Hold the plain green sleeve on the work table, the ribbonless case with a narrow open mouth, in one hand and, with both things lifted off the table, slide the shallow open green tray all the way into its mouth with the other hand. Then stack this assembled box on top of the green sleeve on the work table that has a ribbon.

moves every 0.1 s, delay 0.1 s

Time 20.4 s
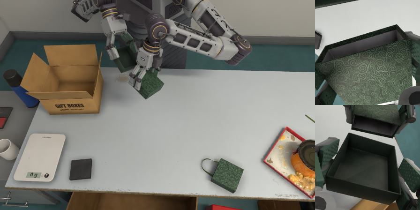C554 R466660429531570435433468433088e401675535 L487672404477595480560530574098e585664442

R504499497500500500500
L500498502500500500500
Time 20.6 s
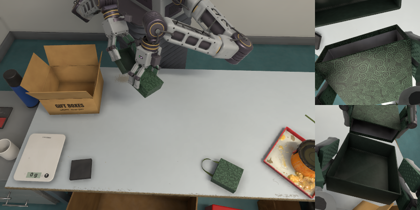C554 R468660427531570435433468433088e402674534 L486672405479595479561530573098e585662441

hold
R500499502
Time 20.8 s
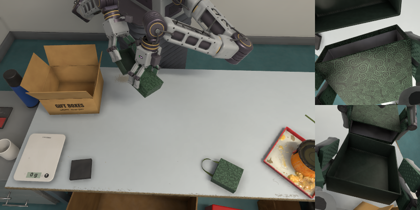C554 R468660427531570436433468433088e402674534 L486672405479595479561530573098e585662441

hold
R501498502
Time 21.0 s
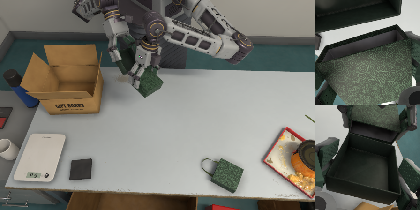C554 R468660427531570435433468433088e402674534 L486672405479596479561529573098e585662441

R503497500500501500500
R505495498499502500500
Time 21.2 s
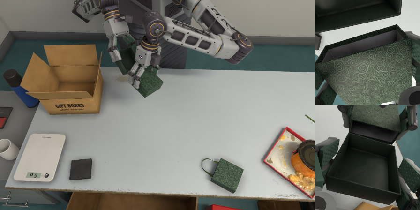C554 R468660427531570435432468433088e402674533 L486672405479596479561530573098e585662441

R506494496499502500500
R505495496499502499500
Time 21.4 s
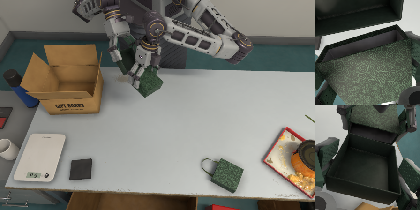C554 R469660426530569435432468434088e403674533 L486672405479596479561530573098e585662441

R506497496
R506499496e502493495
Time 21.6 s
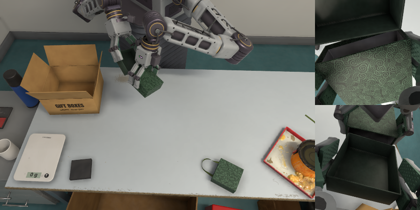C554 R471659425530569434430468435088e404673532 L486672405479595479561530573098e585662441

R505497498e497491497
R502496501498500498500e494494501
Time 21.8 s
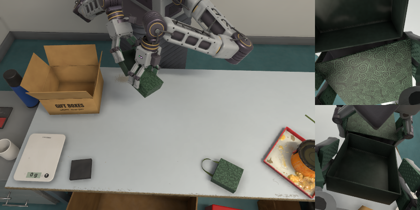C554 R472659424530569434430468436088e404672531 L486672405479596479561530573098e585662441

R500499502495498495500
R498502502491496492500
